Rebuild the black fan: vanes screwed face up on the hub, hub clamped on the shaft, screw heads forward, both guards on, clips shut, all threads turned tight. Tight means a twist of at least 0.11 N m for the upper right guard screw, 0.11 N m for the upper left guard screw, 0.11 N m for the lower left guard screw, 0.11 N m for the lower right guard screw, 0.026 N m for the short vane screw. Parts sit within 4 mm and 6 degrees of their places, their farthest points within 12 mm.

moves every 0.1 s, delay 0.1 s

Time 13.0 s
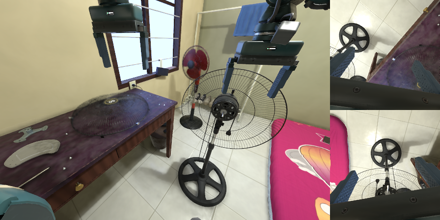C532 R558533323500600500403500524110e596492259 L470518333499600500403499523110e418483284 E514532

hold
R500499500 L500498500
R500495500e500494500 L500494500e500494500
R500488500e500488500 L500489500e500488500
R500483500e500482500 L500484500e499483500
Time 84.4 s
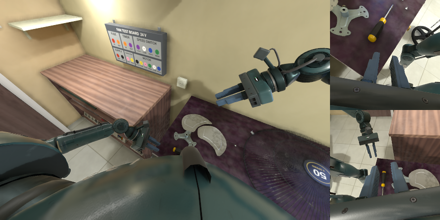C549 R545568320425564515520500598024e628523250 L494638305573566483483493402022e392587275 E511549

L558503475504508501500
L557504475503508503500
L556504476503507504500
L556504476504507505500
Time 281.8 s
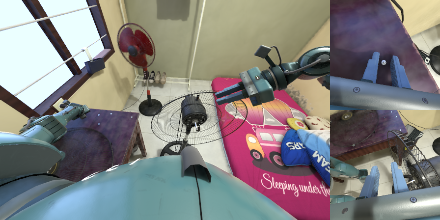C549 R545567320425564515520500598024e629539251 L347659378453577544569500573023e402580295 E511549

L499498500
L499496500
L499496500
hold
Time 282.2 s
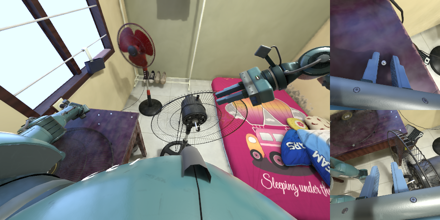C549 R545566320425564515520500598024e629539251 L347658378453577544568500573023e401579294 E511549

hold
hold
L500501500500500500477
hold
hold
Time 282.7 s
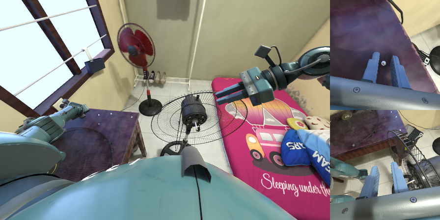C549 R545566320425564515520500598024e629539251 L347658378453577544569500573019e400579294 E511549

hold
hold
hold
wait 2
L500487501500500499500
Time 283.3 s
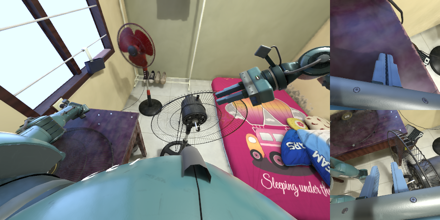C549 R545567320425564515520500598024e629539251 L347658378453577544569500573002e401579294 E511549

L502473500500500496500
L512467495497498487500
L527469491494497477500
L539471489491497470500
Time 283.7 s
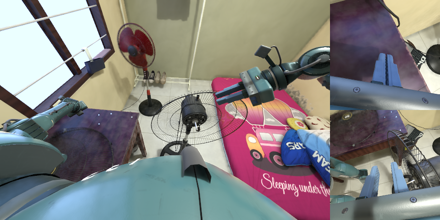C549 R545566320425564515520500598024e629539251 L349649377459581542567496574002e391575288 E511549

L545473487490497467500
L547474487490497466500
L548472487490497465500
L547471487490496465500
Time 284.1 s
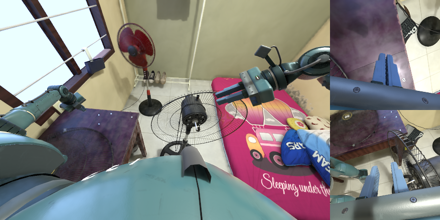C549 R545567320425564515520500598024e629539251 L367638372497596529558478579002e385568284 E511549

L547470487490496465500
L548470487490496465500
L547469487490496465500
L546468487490496465500
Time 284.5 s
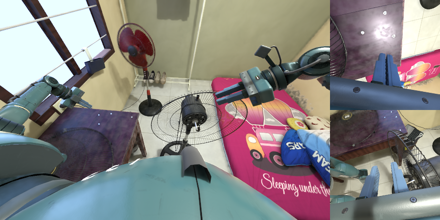C549 R545567320425564515520500598024e629539251 L386625366542589517539466585002e385567286 E511549

L544468487490496466500
L536473490491497471500e503505498
L526479493494498478500
L514488496497499488500
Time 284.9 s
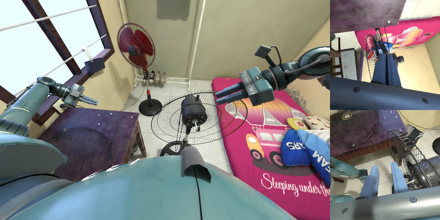C549 R545566320425564515520500598024e629539251 L404613361577563509518465592002e386570285 E511549

hold
hold
hold
B499500503
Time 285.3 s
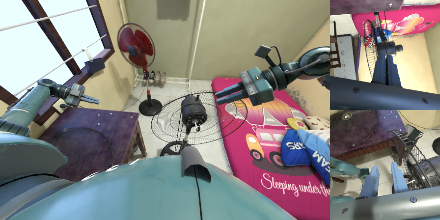C549 R545567320425564515520500598024e629539251 L407609359583555508514466593002e386571285 E511549

B495499512
B488498525
B482497538
B476496550
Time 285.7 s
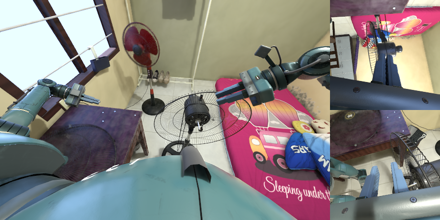C549 R545567320425564515520500598024e629539250 L407610359583555508514466593002e386571284 E511549

B472494560
B469493568
B467493574
B465492578
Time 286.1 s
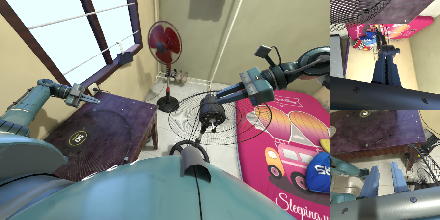C549 R545567320425564515520500598024e630539249 L407610359583555508514466593002e388571290 E511549

B464492577
B465492575
B467493571
B471494565
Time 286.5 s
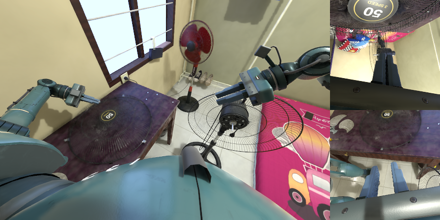C549 R545566320425564515520500598024e630539249 L407609360583555508514466593002e388571290 E511549

B475495556
B479496546
B484497535
B490498521
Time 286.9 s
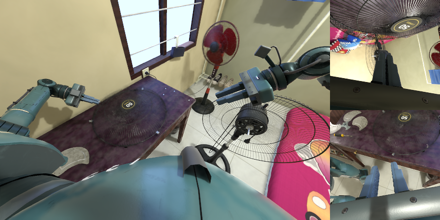C549 R545567320425564515520500598024e630539250 L407610360583555508514466593002e387571287 E511549

L500500501499500500500 B496499509
B500501505
B501503509
L500501500 B500504517
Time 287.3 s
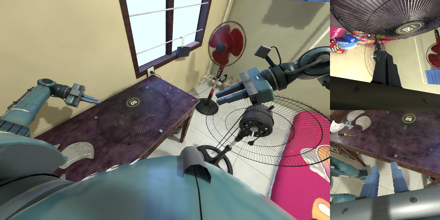C549 R545567320425564515520500598024e629539250 L407609360583555508513466593002e386571285 E511549

B499505525
B499506532
B499508539
B499509545
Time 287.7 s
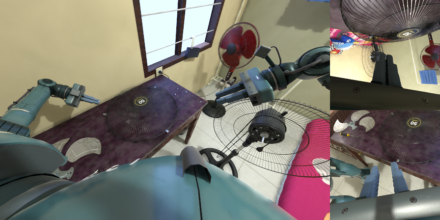C549 R545567320425564515520500598024e630539249 L407610360583555508514466593002e387571287 E511549

B498510551
B498511557
B498513562
B499514567
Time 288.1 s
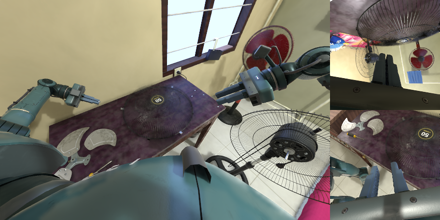C549 R545567320425564515520500598024e630539248 L407610360583555508513466593002e388571287 E511549

B498514571
B498515575
B497516578
B498516581
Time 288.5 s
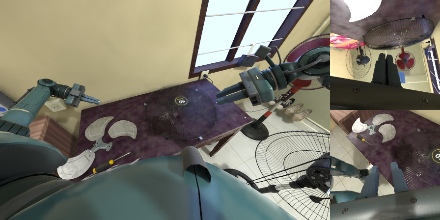C549 R545567320425564515520500598024e631539247 L407610360583555508513466593002e389571288 E511549

B497516583
B497517586
B497517586
B498517587
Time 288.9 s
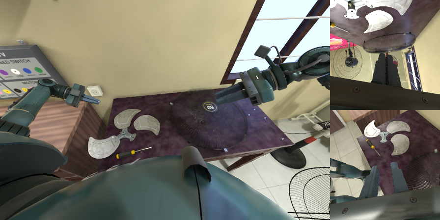C549 R545567320425564515520500598024e631539246 L407610360583555508513466593002e389571288 E511549

B498517587
B497517585
B497517584
B497517582
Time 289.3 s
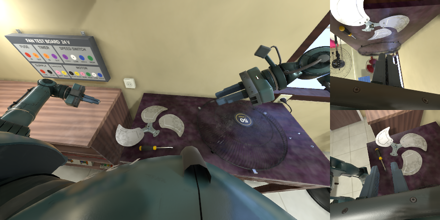C549 R545567320425564515520500598024e631539246 L407610359583555508513466593002e389571288 E511549

B498516580
B498515576
B498514572
B498514568
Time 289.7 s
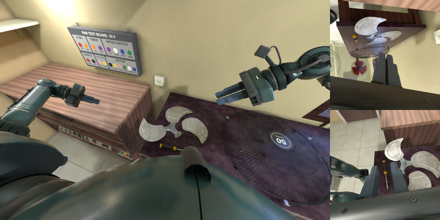C549 R545567320425564515520500598024e631539247 L407610359583555508513466593002e389571288 E511549

B498513564
B498512558
B499510552
B499509547
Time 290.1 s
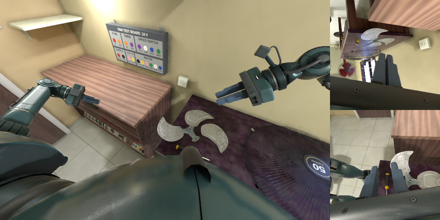C549 R545567320425564515520500598024e630539248 L407610360583555508513466593002e388571287 E511549

B499508541
B499507534
B500506527
B500504521
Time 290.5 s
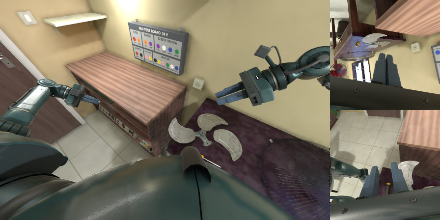C549 R545566320425564515520500598024e630539249 L407610360583555508513466593002e387571286 E511549

B500503513
B500501506
hold
hold
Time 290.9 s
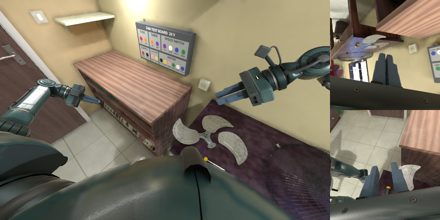C549 R545566320425564515520500598024e629539251 L407610360583555508513466593002e386571285 E511549

hold
hold
R496506505 L514500499
R492513512 L530500497500499499500
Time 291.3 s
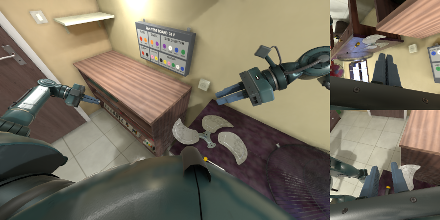C549 R545567320425564515520500598024e629539251 L407610360583555508513466593002e386571285 E511549

R487520518 L546500496500495496500
R484525522 L555499497500489492500
R482527524 L561497497500485488500e494516467
R483527524 L562496497501483484500e499519469
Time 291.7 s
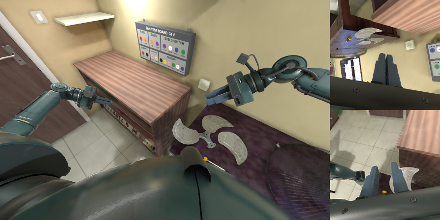C549 R539576328425564515520500598024e626542258 L428609358586548516502466594002e384576276 E511549

R483526524 L562497497500484483500
R483527524 L563498496500487483500
R483526524 L563497496499492485500
R482526523 L562497494498497486500e523526499
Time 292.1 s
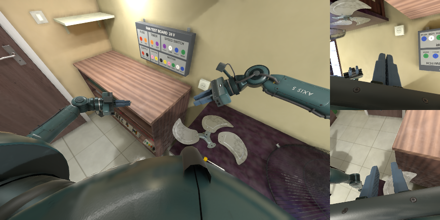C549 R532586337425564515519500598024e618547269 L452608357590530533477468592002e386586265 E511549

R478526517 L563497492497503487500e526523509
R475525511 L565498491496509488500e531521517
R477521506 L564498490494515490500
R482515504 L564498488491519491500
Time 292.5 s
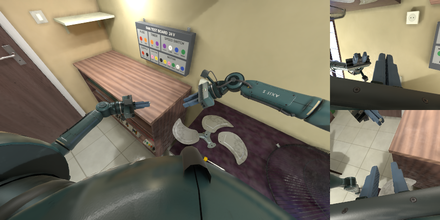C549 R523596344425564515519500598024e610553277 L479607354595513529474477594002e398596268 E511549

R490508502 L564499486489523493500
L562498486489525494500
R501500500 L551498488490522495500
L538498490492517496500e535494528
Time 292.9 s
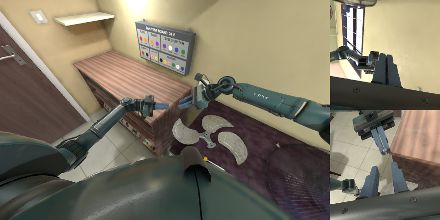C549 R518601345425564515520500598024e606555280 L508606348600503492508494600002e416600283 E511549

L520500494495510498500
hold
hold
hold
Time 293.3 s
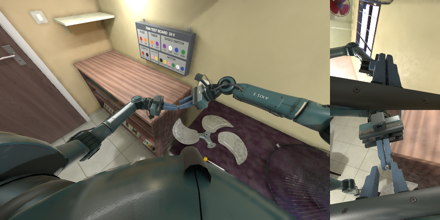C549 R518601345425564515520500598024e607555280 L515606346598499480520500598002e426598291 E511549

hold
R498503501500500500491
R497507502
R496509502
R496508502
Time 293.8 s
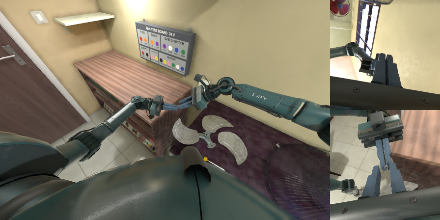C549 R518602346425564515520500598018e606556280 L515606346598499480520500598002e426598291 E511549

R497505501
hold
hold
hold
R499501500
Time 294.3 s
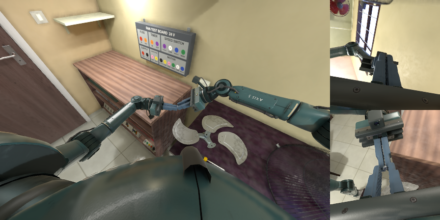C549 R517604346425564515520500598015e605557281 L515606346598499480520500598002e426598291 E511549

R498502501
R497503501
R497503500
R500500500
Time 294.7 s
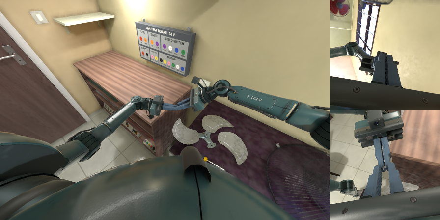C549 R516605346425564515520500598015e604557281 L515606346598500480520500598002e426598291 E511549

R501499499
hold
R500500500
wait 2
R500499500
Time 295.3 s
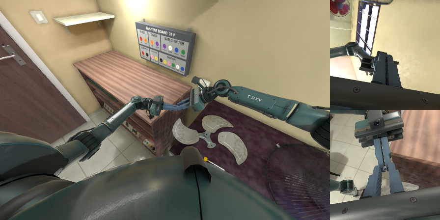C549 R516605346425564515520500598015e604557281 L515606346598500480520500598002e426598291 E511549

R501498500
hold
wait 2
R500500500500500500492
hold
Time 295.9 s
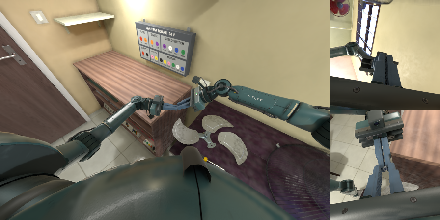C549 R516604346425564515520500598015e604557281 L515606346598499480520500598002e426598291 E511549

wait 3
R500500500500500500497
hold
hold
L500500500500500500518
hold
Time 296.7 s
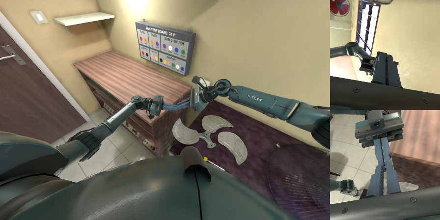C549 R516604346425564515520500598008e604557281 L515606346598499480520500598002e426598291 E511549

hold
hold
hold
hold
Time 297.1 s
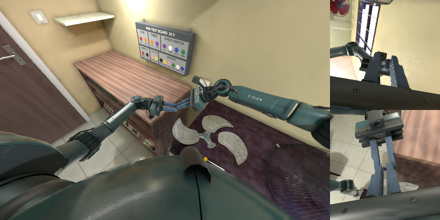C549 R516604346425564515520500598008e604557281 L515606346598499480520500598020e426598291 E511549

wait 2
R509498499504497499500 L486500503500500500503
R518498498508492498500 L471500506501500500500
R525508497510486495500 L459501509506498502500
R528519498511481491500 L456502511512496505500
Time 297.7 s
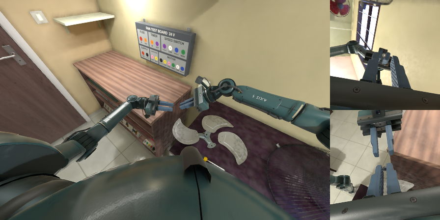C549 R521604346425565514512492599008e606557279 L507606347598500480520499598023e424598290 E511549

R530525498510478488500 L461504512521497510500
R529525498510477487500 L468505511528498514500e472486499
R529525498510476487500 L472504512532498516500e471484499
R530525498510476487500 L472504513533498517500
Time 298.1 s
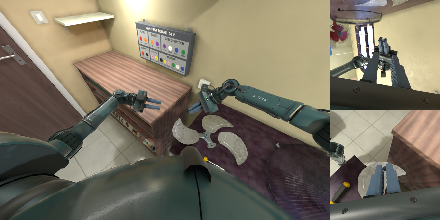C549 R534614345435576502478479595008e606559279 L492608352597521488518469594023e412594289 E511549

R530525498509477486500 L472504514532498518500
R530525499509477486500 L472504514531498518500
R530525499510476486500 L471503514531500518500
R531524499510477487500 L471503514529502519500
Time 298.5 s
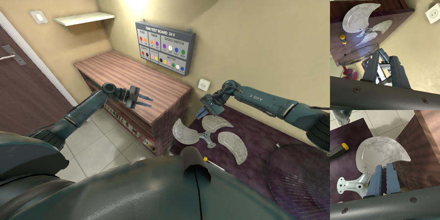C549 R547625344452587493443475578008e603559281 L480609358588547507528435571023e401588286 E511549

R531524500509477487500 L470503514528503520500
R531524500509476486500 L470503513526505522500
R531524501510476486500 L470503513524507524500
R531524501510477487500 L469502514523508525500
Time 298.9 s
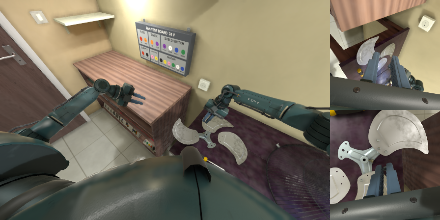C549 R560635344473596492416480550008e602559282 L467611364572565525554425539023e393582284 E511549

R531524501509477487500 L469502513521510527500
R529523501509476487500 L469502512519511528500
R521524501507476489500 L469502512518511529500
R512525500503477491500 L468501513518511530500
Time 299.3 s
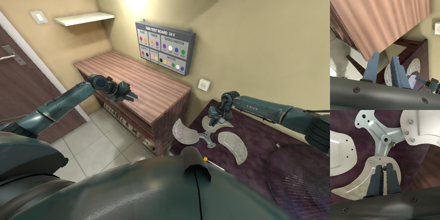C549 R572645344493600499401493515008e603560281 L454612369547579538584446509023e388575285 E511549

R504525500501482494500 L468500513518511530500
R501524501501488497500 L469500513518511529500
R500516500 L474499511515509524500
R500505500500499500500 L481499508511506518500
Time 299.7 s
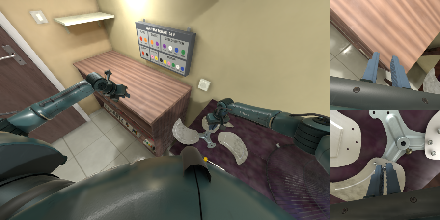C549 R574655344500600500400500492008e598564282 L441611375520581555598486485023e385570285 E511549

R500500500500500500500 L489499505506503510500
hold
hold
hold
R498504500
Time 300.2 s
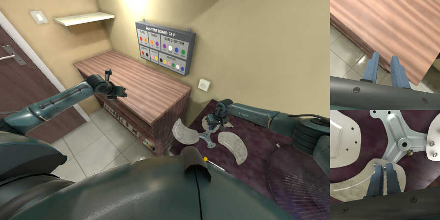C549 R574656344500600500400500492008e598565283 L437611376512579560598500480023e384569284 E511549

R496509501
R497508500
hold
hold
